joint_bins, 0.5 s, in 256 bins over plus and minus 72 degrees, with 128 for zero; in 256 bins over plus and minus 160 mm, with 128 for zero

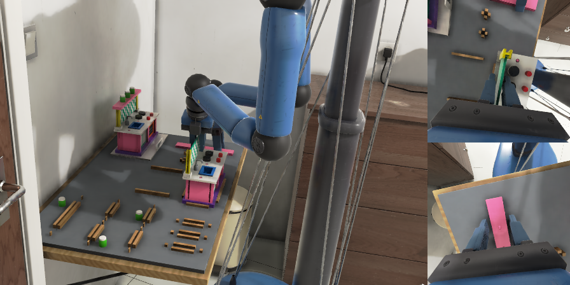R joints 22 -17 103 0 -96 -21, 265 -292 788, -17 7 -98, 3 100 6, 46. L joints -42 -9 116 12 -95 134, 300 -40 902, 1 -27 -96, -100 0 -1, 18. Torso joints 763. Base. Camera 36 1354 1536, 14 -91 -40, -98 -18 7

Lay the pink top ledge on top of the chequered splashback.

128 128 131 128 126 128 1 128 128 130 128 125 129 50 128 128 128 128
